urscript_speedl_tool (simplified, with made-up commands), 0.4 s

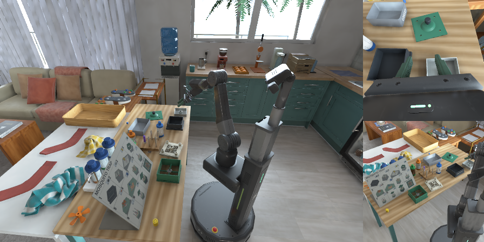R -21 736 1411, -75 66 -2, -1 2 100, 54. Base. Camera 876, 0 55 84, 100 0 0

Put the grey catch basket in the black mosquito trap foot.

speedl(in_tool([-0.108, 0.137, 0.004, -0.09, 0.05, 0.05]), a=5)
rq_move(130)
set_base([0.000, 0.000, 0.000])
